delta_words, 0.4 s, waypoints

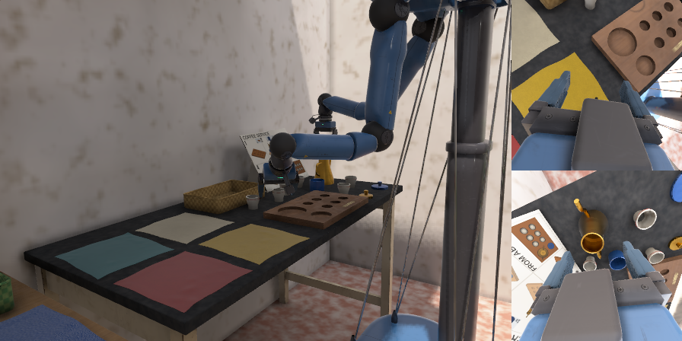R 341 264 2011, 0 100 0, 71 0 -71, 94. L 58 309 1268, -6 74 67, 100 0 9, 94. Base. Camera 1255, -1 18 98, 100 3 0

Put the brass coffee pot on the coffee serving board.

R left 3 down 16 away 2 ccw 4 close 4 L right 0 B500500500
